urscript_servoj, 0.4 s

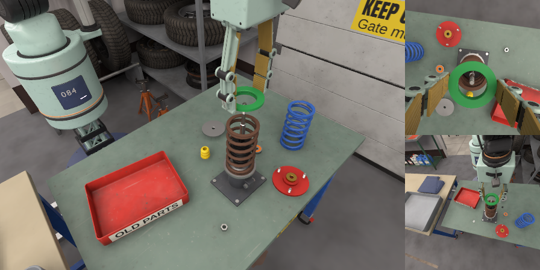R joints -16 40 86 0 54 -164, 860 235 350, 1 0 -100, -1 -100 0, 86. Torso joints 151. Camera 1141 -109 665, -56 43 -71, 66 75 -6
servoj([-0.2762, 0.6986, 1.4979, 0.0000, 0.9364, -2.8593])
rq_move(130)
set_torso([0.151])

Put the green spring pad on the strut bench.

servoj([-0.2402, 0.6897, 1.4429, 0.0004, 1.0061, -2.8406])
rq_move(138)
